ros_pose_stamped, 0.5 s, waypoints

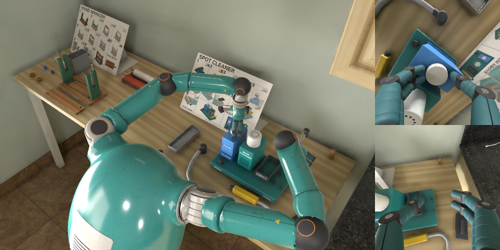R 491 -364 251, 64 -8 -77, -12 -99 0, 51, tips 0 -35 145, 12 34 146, -12 34 146. L 538 -66 162, 2 1 -100, 82 57 2, 48, tips 0 33 146, 12 -32 147, -12 -32 147. Base. Camera -437 -585 1219, 56 45 -69, 63 -78 0
right_pose: {position: {x: 0.4906, y: -0.3640, z: 0.2508}, orientation: {x: 0.938, y: -0.056, z: 0.341, w: 0.020}}
right_gripper: {position: 0.0511}
right_thumb: {thumb_x: 0.0000, thumb_y: -0.0345, thumb_z: 0.1455}
right_index: {index_x: 0.0115, index_y: 0.0338, index_z: 0.1463}
right_middle: {middle_x: -0.0115, middle_y: 0.0337, middle_z: 0.1462}
left_pose: {position: {x: 0.5376, y: -0.0662, z: 0.1615}, orientation: {x: 0.464, y: 0.886, z: 0.008, w: 0.006}}
left_gripper: {position: 0.0480}
left_thumb: {thumb_x: 0.0000, thumb_y: 0.0332, thumb_z: 0.1457}
left_index: {index_x: 0.0115, index_y: -0.0323, index_z: 0.1465}
left_middle: {middle_x: -0.0115, middle_y: -0.0315, middle_z: 0.1465}
base: {forward: 0.0000, left: 0.0000, turn_left: 0.000}

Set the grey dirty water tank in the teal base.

right_gripper: {position: 0.0519}
right_thumb: {thumb_x: 0.0000, thumb_y: -0.0348, thumb_z: 0.1455}
right_index: {index_x: 0.0115, index_y: 0.0341, index_z: 0.1463}
right_middle: {middle_x: -0.0115, middle_y: 0.0339, middle_z: 0.1462}
left_pose: {position: {x: 0.5378, y: -0.0679, z: 0.1614}, orientation: {x: 0.482, y: 0.876, z: 0.008, w: 0.006}}
left_gripper: {position: 0.0206}
left_thumb: {thumb_x: 0.0000, thumb_y: 0.0254, thumb_z: 0.1453}
left_index: {index_x: 0.0115, index_y: -0.0229, index_z: 0.1465}
left_middle: {middle_x: -0.0115, middle_y: -0.0220, middle_z: 0.1465}
